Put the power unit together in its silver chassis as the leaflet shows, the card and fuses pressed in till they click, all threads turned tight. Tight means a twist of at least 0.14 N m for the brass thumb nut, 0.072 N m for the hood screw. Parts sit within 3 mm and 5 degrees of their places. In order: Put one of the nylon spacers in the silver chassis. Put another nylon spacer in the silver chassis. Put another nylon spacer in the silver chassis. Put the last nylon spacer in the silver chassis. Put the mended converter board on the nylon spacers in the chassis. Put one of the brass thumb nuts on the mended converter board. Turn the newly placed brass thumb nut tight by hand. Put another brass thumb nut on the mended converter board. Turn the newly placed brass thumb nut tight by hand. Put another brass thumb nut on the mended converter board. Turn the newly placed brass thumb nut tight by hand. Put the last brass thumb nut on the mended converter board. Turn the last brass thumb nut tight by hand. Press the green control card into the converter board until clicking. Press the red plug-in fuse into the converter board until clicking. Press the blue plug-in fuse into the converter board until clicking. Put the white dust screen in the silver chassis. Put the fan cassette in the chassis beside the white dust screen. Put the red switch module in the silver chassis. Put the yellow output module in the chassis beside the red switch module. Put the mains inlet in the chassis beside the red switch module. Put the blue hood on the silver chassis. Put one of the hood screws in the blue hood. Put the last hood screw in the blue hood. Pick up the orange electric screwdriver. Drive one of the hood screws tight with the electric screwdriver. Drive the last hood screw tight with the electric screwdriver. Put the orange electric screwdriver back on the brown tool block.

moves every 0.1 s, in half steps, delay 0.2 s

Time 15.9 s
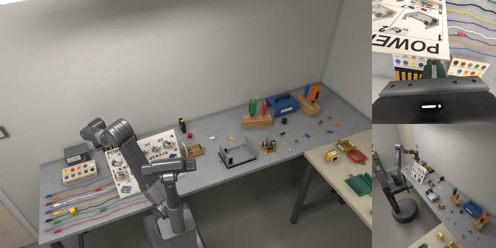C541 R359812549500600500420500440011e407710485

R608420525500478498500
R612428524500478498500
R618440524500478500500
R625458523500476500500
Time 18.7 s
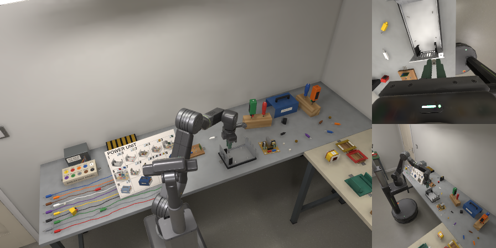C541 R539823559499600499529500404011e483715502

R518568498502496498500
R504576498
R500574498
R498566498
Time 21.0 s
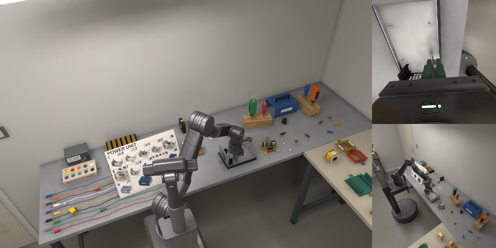C541 R547852558500600500534500406011e496730514

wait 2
R500498502
R504500504
R502500504
R500502500
hold
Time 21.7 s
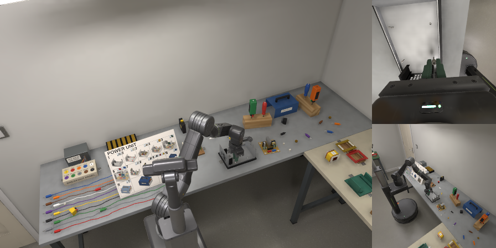C541 R548852559500600500534500406011e497730515

R498502498
R500504498
R500504498
R498504498
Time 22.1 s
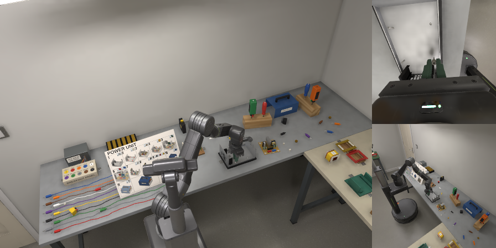C541 R548853559500600500534500406011e497731515

R498502500
R498502500
hold
hold
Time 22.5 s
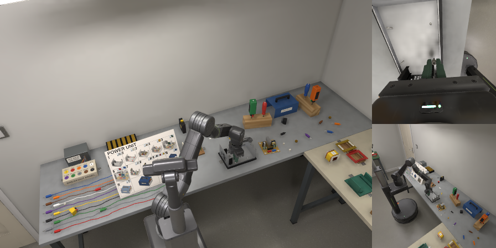C541 R548854560500600500534500406011e497731515

hold
R498502498
R498508498
R498510498
R500508498
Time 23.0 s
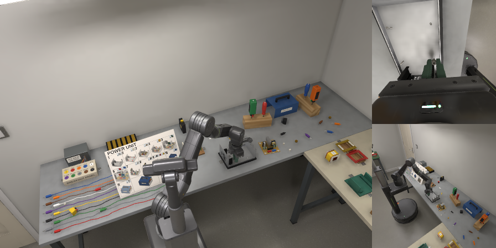C541 R548855560500600500534500406011e497732516

hold
hold
hold
R498498498500500500510
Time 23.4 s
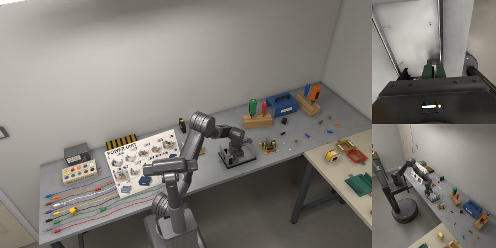C541 R548856559500600500534500406011e498733516

R498498498500500500506
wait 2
R498494498
R498482498
R498466498
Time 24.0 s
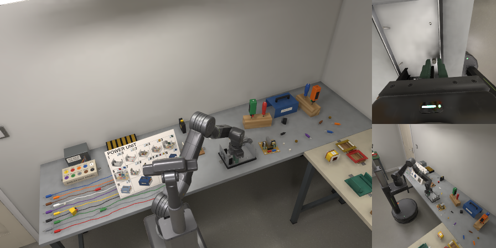C541 R548856559500600500534500406017e498733516

R500452500
R500454498
R498464498
R498480498
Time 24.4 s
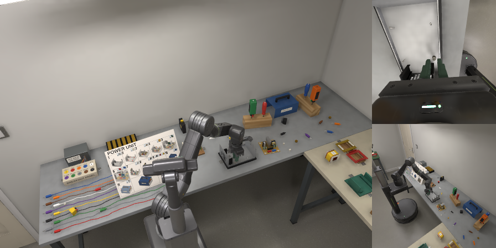C541 R548850559500600500534500406017e496729514

hold
hold
R498498498
hold
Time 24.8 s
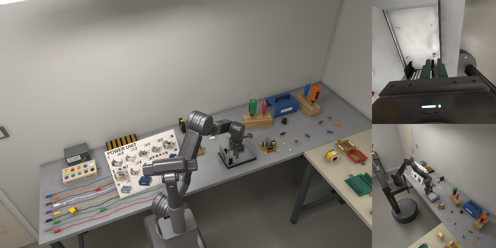C541 R548846560500600500534500406017e495727512

R498492498500500500515
R498482498
R498464498
R498442498
R494432498
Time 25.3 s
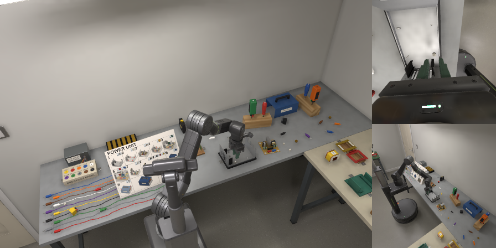C541 R548843559500600500534500406032e495726512

R486432495
R465448491
R437468483
R410484476
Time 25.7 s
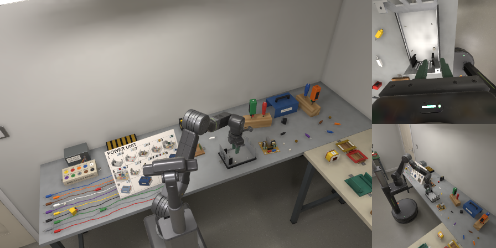C541 R546830559500600500534500406032e491721507

R388488470
R374488467
R368488467500498500500
R366488467
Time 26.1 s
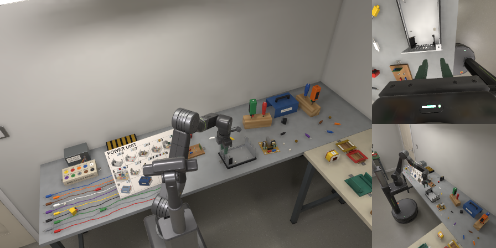C541 R526826554500600500534500406032e479712500

R367488465
R369488465
R368490467
R368490467
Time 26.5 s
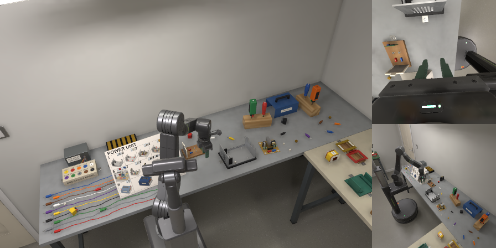C541 R498824547500600500535500406032e464704490

R366488467
R366488467
R366488467
R368488467500498502500
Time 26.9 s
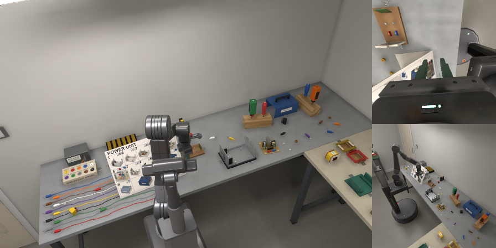C541 R470822540501600500535500406032e452699478

R368488469
R368488469
R366490469
R366490469
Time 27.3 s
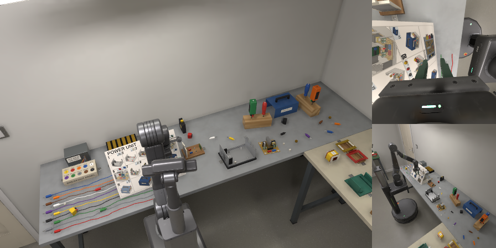C541 R442819533501600500536500407032e446696468

R366488469
R366488469
R366488469500498502500
R366488471
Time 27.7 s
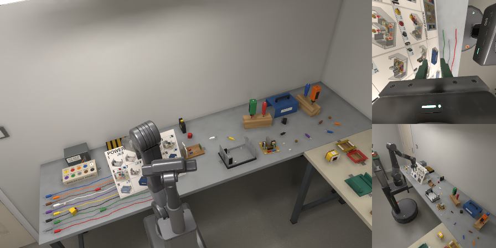C541 R414817526501600500536500407032e441696463

R366488469
R364490468
R364490468
R368494471
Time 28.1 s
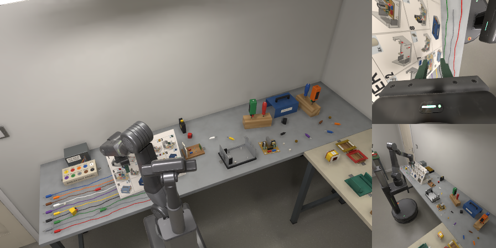C541 R386815519501600501537500407032e432697464

R376504471
R380522472
R382540472
R380552474500498500500
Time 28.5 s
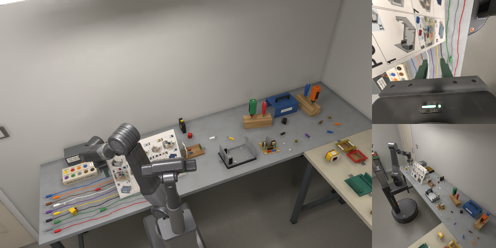C541 R359815512501600500537500407032e419701465

R378556474
R378558472
R380556472
R382556472
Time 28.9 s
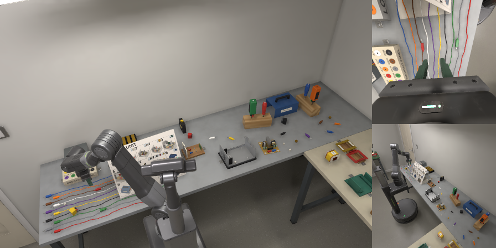C541 R333826506501600500538500407032e398710467

R384554474
R392552475
R404546478
R421536483
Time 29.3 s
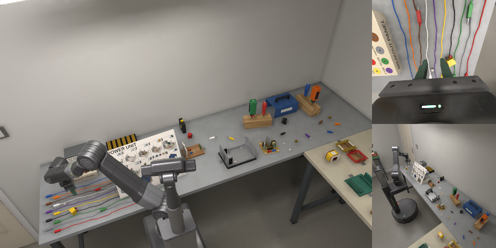C541 R308838500501600500538500407032e379724467

R439528487
R457520490
R473512492500498502500
R486506495
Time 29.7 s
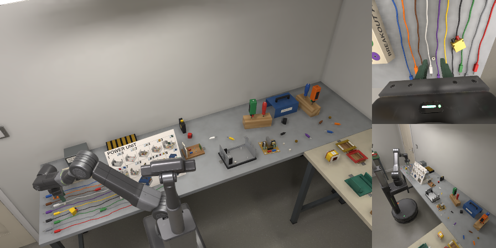C541 R293845496501600500538500407032e366737466

hold
hold
hold
hold
hold
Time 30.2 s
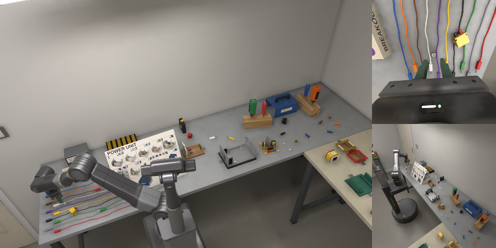C541 R290847496500600500539500408032e363741465

hold
hold
R504498500
hold
R504498500
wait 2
R504504498500500500492
R504514500
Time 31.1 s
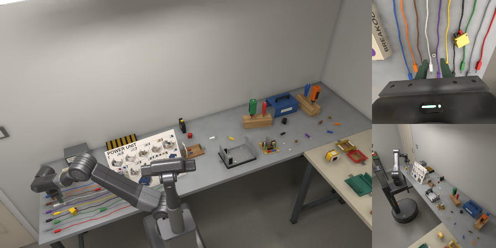C541 R290847496500600500538500408032e364741465

R504530500
R506540501
R506542501
R504536500
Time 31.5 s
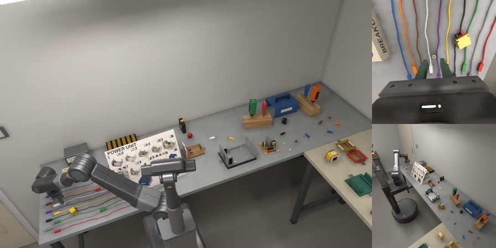C541 R290850496501600500538500408032e363742466

R502526500
R502514498
R502504498
hold
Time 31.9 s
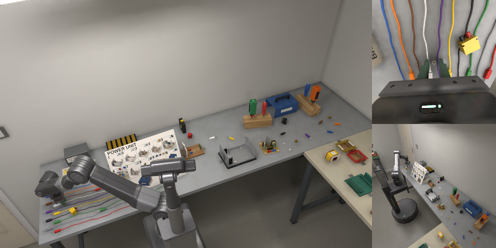C541 R291858496501600500538500408024e360746466

hold
R502498500500500502476
hold
hold
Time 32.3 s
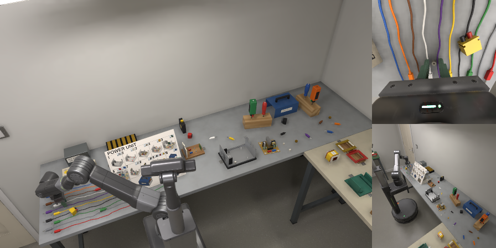C541 R291859496500600500539500408024e360746466

hold
hold
hold
hold
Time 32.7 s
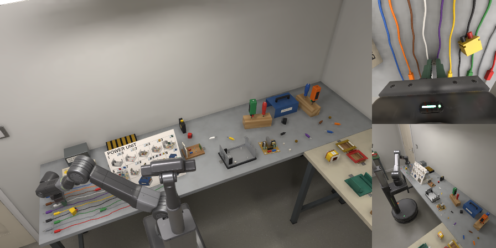C541 R291859496500600500538500408010e360746466

hold
R502488498
R502476498
R502456498
R504440498
R510436499
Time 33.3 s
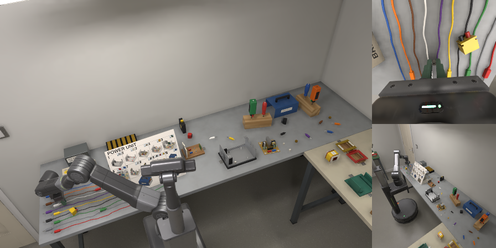C541 R291856496500600500538500408010e361745466

R522442498
R547462494
R571480490
R595492488
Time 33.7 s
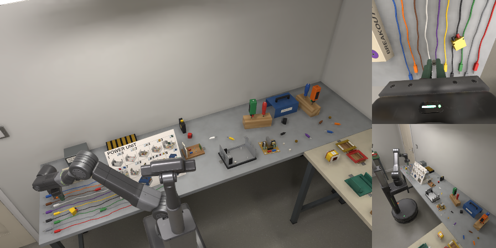C541 R294844496500600500538500408010e366738465

R611494487
R620494486
R618494486
R605496487
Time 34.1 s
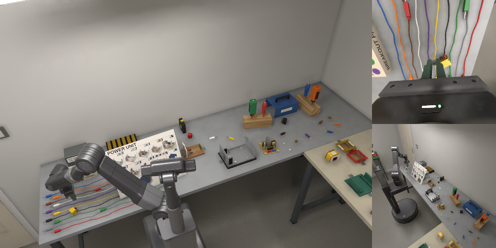C541 R314842493499600500539500408010e377725464

R589498487
R571498490
R555498493
R538498497
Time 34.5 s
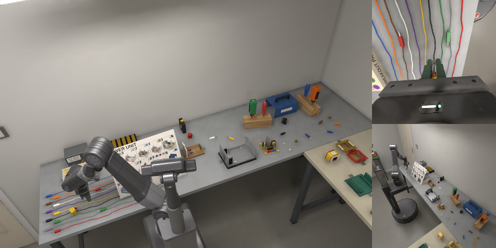C541 R335842491499600500538500408010e389715462

R524498498
hold
R504498498
hold
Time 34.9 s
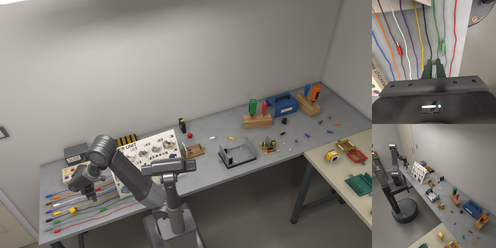C541 R342842490500600500538500408010e394712462

hold
B500498500
B500494500
B500487500
B500480500
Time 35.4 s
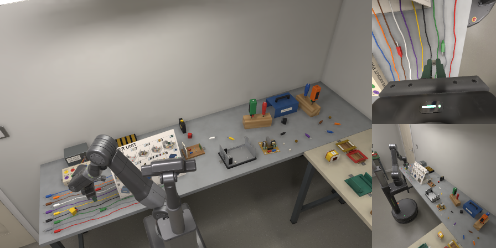C541 R342842490500600500538500408010e394711462

B500473500
B499467500
B499461500
B499456500
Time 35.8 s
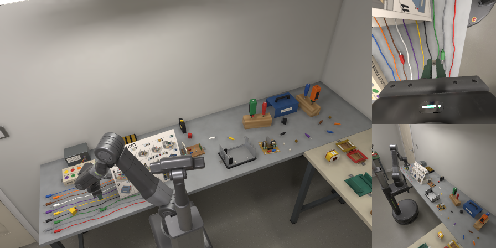C541 R351842493500600500538500408010e402711464

B500451500
B499446500
B499441499
B499437499
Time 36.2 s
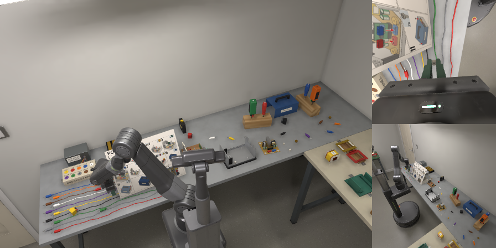C541 R370842500500600500538500408010e419711470

B499433500
B499430500
B499429500
B499427500
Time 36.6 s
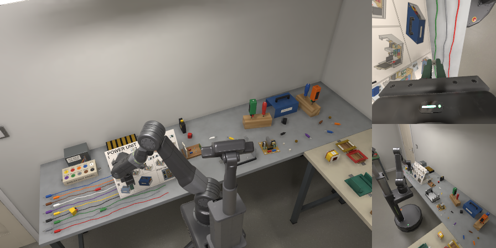C541 R396842509500600500538500408010e444711479

B499426500
B499426500
B499426500
B499427500
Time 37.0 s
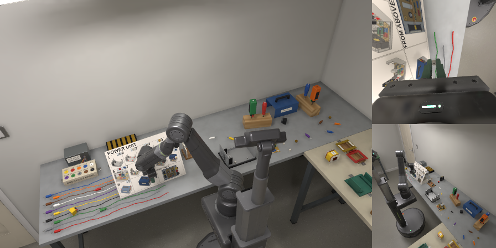C541 R425842519500600500538500408010e474711489

B499428499
B499431499
B499434500
B499437500
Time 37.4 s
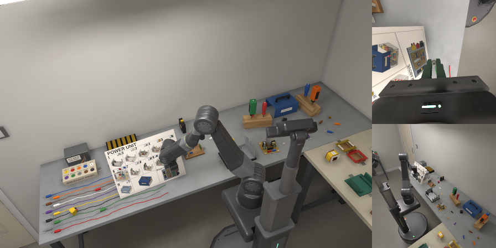C541 R455842529500600500538500408010e503711499

B499441500
B500445500
B500450500
B499455500
